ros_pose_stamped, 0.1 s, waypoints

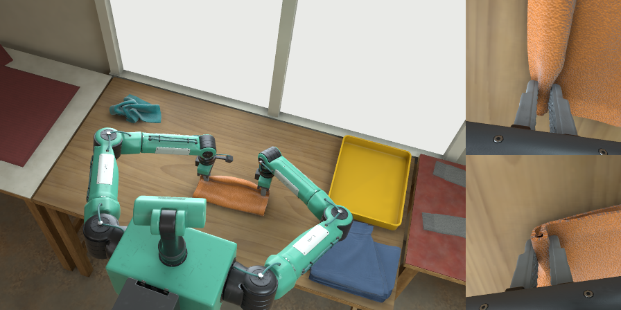R 622 -130 20, -10 0 -100, -99 -5 10, 13. L 606 115 21, -1 0 -100, -100 -5 1, 13. Base. Camera -481 -323 1780, 56 17 -81, 33 -94 3
right_pose: {position: {x: 0.6221, y: -0.1295, z: 0.0203}, orientation: {x: 0.724, y: -0.688, z: -0.035, w: 0.036}}
right_gripper: {position: 0.0128}
left_pose: {position: {x: 0.6062, y: 0.1154, z: 0.0213}, orientation: {x: 0.724, y: -0.690, z: -0.003, w: 0.002}}
left_gripper: {position: 0.0132}
base: {forward: 0.0000, left: 0.0000, turn_left: 0.000}

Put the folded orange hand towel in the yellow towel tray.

right_pose: {position: {x: 0.6217, y: -0.1300, z: 0.0170}, orientation: {x: 0.724, y: -0.688, z: -0.035, w: 0.038}}
right_gripper: {position: 0.0067}
left_pose: {position: {x: 0.6053, y: 0.1158, z: 0.0171}, orientation: {x: 0.721, y: -0.693, z: -0.003, w: -0.002}}
left_gripper: {position: 0.0065}
base: {forward: 0.0000, left: -0.0006, turn_left: 0.000}
